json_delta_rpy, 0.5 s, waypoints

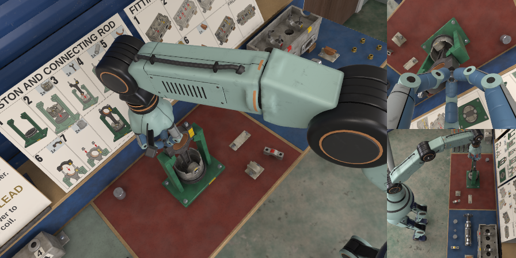R 566 223 267, 1 -1 -100, 93 37 0, 7, tips 0 -11 145, 9 6 145, -11 7 146. Base. Camera 188 358 863, 48 -28 -83, -70 -70 -17

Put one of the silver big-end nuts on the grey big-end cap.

{"arm": {"position": {"x": 1.0, "y": 2.8, "z": -3.2}, "rotation": {"roll": 0.5, "pitch": 0.0, "yaw": -62.5}, "grip": 0.00, "thumb": {"thumb_x": 0.0, "thumb_y": 13.8, "thumb_z": -7.7}, "index": {"index_x": -17.4, "index_y": -9.9, "index_z": -11.0}, "middle": {"middle_x": 18.5, "middle_y": -9.6, "middle_z": -11.3}}}
